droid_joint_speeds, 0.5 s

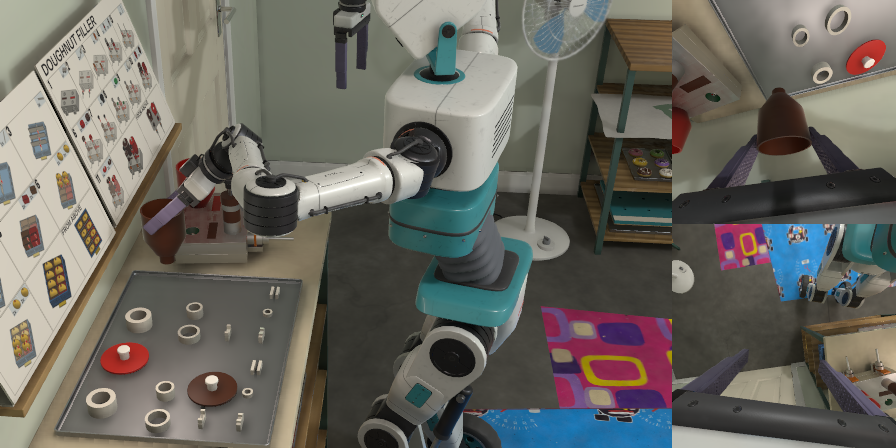R joints -13 130 24 109 -51 84 -150, 381 -336 297, 0 0 -100, 0 100 0, 128. L joints 104 64 -106 123 49 -70 77, 554 299 198, 70 11 -71, -16 99 0, 86. Torso joints 356. Base. Camera -351 1618 1128, 31 -79 -52, -93 -37 1

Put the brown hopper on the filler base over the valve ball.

[0.00, 0.00, 0.00, 0.01, 0.00, -0.01, 0.00, 0.00, -0.15, -0.86, 0.08, -0.32, -0.04, -0.29, 0.49, 0.40, 0.003, 0.000, 0.000, 0.000]
